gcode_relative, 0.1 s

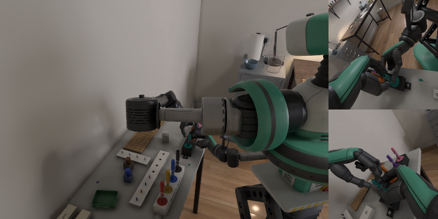R 409 234 73, 44 87 -21, 89 -45 1, 7, tips 17 35 124, 25 57 125, 8 58 125, -10 43 56, -22 42 51. L 413 240 110, -2 1 -100, -10 99 1, 20, tips 15 -29 124, 24 -65 125, 6 -65 126, -10 -40 66, -22 -39 58. Base. Camera -469 573 840, 82 -20 -54, -24 -97 0

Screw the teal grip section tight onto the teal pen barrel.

T1 G91 G1 X0.0 Y0.0 Z0.0 A0.0 B0.0 C0.0 S0.0
T2 G91 G1 X0.0 Y0.0 Z0.0 A0.0 B0.0 C7.9 S20.5
T2 M100 (little) 0.8 0.1 1.1
